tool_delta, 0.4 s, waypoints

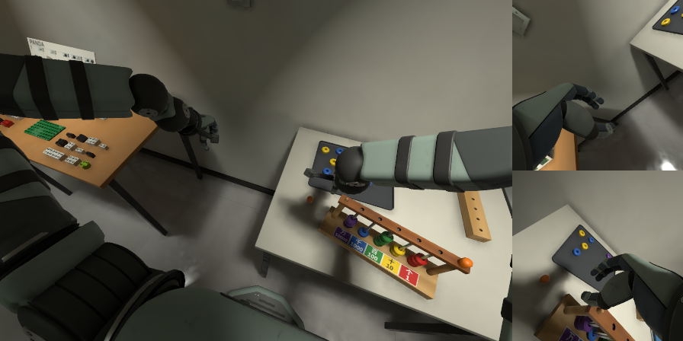R 238 531 321, 0 100 -1, 56 1 83, 31, tips 13 18 104, 20 61 106, 5 61 105, -9 34 55. L -137 452 428, 0 100 1, -22 1 -97, 38, tips 13 -14 104, 20 -64 106, 5 -65 105, -8 -34 55. Base. Head 21 54. Camera 692, 0 81 58, 100 0 0

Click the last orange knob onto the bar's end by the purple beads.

R553505599499501457501t500500500i500500500m500500499r500500499 L500500500500500500501t500500500m500500500r500501499 B500500500 E499500
